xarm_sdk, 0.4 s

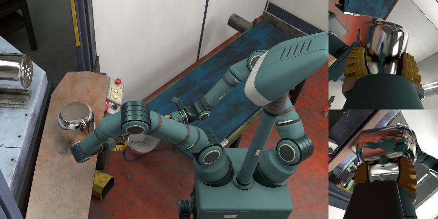R 219 352 430, -36 92 -15, -81 -23 53, 64. L 164 511 435, 61 -75 -25, 52 14 85, 65. Camera -855 435 1812, 65 -6 -76, -2 -100 6
right.set_servo_cartesian([219.0, 352.5, 430.1, 105.6, 56.4, -145.4])
right.set_gripper_position(619)
left.set_servo_cartesian([164.2, 511.2, 435.3, 106.6, 28.1, 47.0])
left.set_gripper_position(637)

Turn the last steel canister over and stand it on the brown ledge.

right.set_servo_cartesian([163.6, 430.2, 439.0, 99.4, 42.3, -149.9])
right.set_gripper_position(582)
left.set_servo_cartesian([117.2, 569.8, 445.9, 123.1, 35.8, 64.4])
left.set_gripper_position(581)
